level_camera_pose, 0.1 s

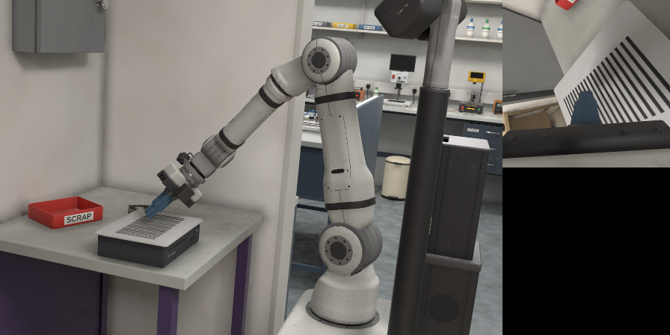R -212 449 1493, -69 71 -16, 55 65 52, 0. Camera 544, 2 21 98, 100 -8 0
R447612623431571484555565552000

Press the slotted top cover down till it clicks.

R447613623431571485555565552000
